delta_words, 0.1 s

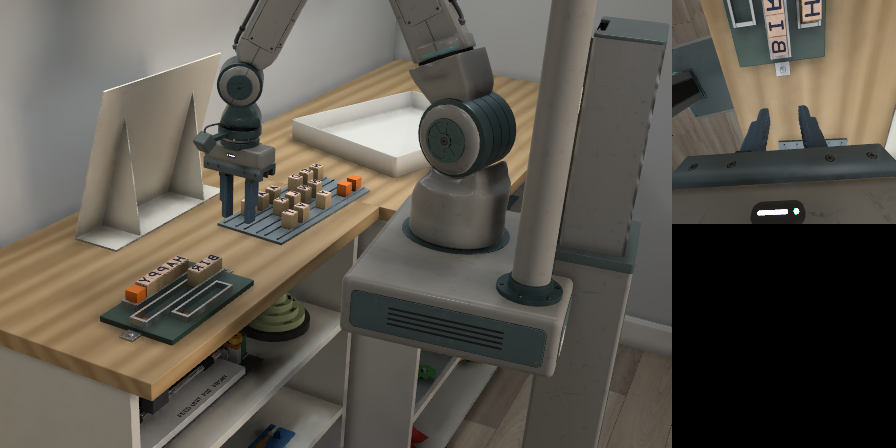R -130 609 1414, 0 100 -1, -88 0 48, 34. Base. Camera 1505, 2 40 92, 100 -5 0

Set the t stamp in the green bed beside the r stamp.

R right 30 away 56 cw 1 B500500500
